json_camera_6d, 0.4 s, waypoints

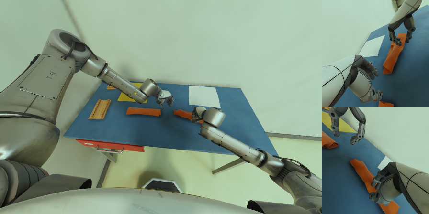R 231 82 726, 0 60 80, 0 -80 60, 15, tips 16 35 134, 25 66 135, 7 66 135, -11 67 131. L 38 -9 761, -1 65 76, -84 41 -35, 39, tips 14 -23 134, 25 -79 135, 6 -78 136, -12 -79 131. Base. Head 6 50. Camera 795, 0 -64 -77
{"right": {"position": [0.231, 0.082, 0.726], "rotation": [-1.000, 0.004, 0.002, -0.002, -0.803, 0.596], "gripper": 0.015, "thumb": [0.016, 0.035, 0.134], "index": [0.025, 0.066, 0.135], "middle": [0.007, 0.066, 0.135], "ring": [-0.011, 0.067, 0.131]}, "left": {"position": [0.038, -0.009, 0.761], "rotation": [0.538, 0.645, -0.543, -0.843, 0.408, -0.351], "gripper": 0.039, "thumb": [0.014, -0.023, 0.134], "index": [0.025, -0.079, 0.135], "middle": [0.006, -0.078, 0.136], "ring": [-0.012, -0.079, 0.131]}, "base": [0.000, 0.000, 0.000], "head": [0.106, 0.874]}

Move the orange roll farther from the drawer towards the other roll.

{"right": {"position": [0.250, 0.092, 0.730], "rotation": [-1.000, 0.003, 0.001, -0.002, -0.803, 0.596], "gripper": 0.015, "thumb": [0.016, 0.035, 0.134], "index": [0.025, 0.066, 0.135], "middle": [0.007, 0.066, 0.135], "ring": [-0.011, 0.067, 0.131]}, "left": {"position": [0.039, -0.009, 0.761], "rotation": [0.538, 0.646, -0.542, -0.843, 0.407, -0.351], "gripper": 0.039, "thumb": [0.014, -0.023, 0.134], "index": [0.025, -0.078, 0.135], "middle": [0.006, -0.078, 0.136], "ring": [-0.012, -0.079, 0.131]}, "base": [0.000, 0.000, 0.000], "head": [0.107, 0.874]}
